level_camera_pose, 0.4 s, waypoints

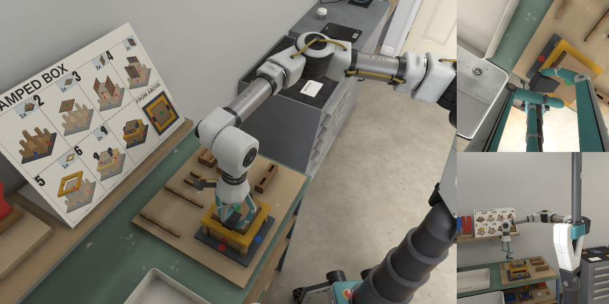R 7 812 485, -6 100 -3, 47 6 88, 56, tips 0 53 154, 22 12 200, -22 11 200. Base. Camera 1027, 1 73 68, 100 -1 0
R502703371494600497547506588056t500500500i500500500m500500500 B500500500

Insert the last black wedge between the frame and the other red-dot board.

R492714370487596476551527582041t500500501i489498497m512498497
